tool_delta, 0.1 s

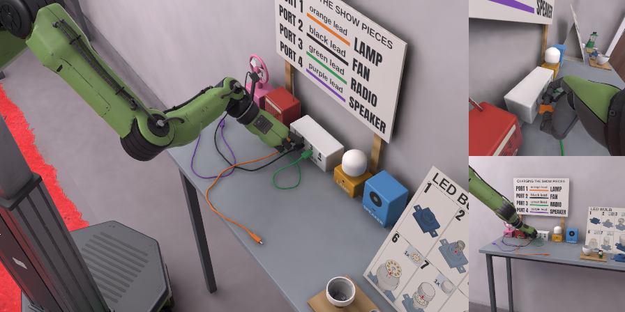R 52 1101 1038, 39 88 26, 61 -3 -79, 4, tips 16 33 106, 25 59 109, 7 45 62, -10 43 55. Base. Camera 1127, -6 74 67, 100 8 0

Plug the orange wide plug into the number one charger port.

R505498501501501500496t503515492i496485490m500500500r500500500 B500500500
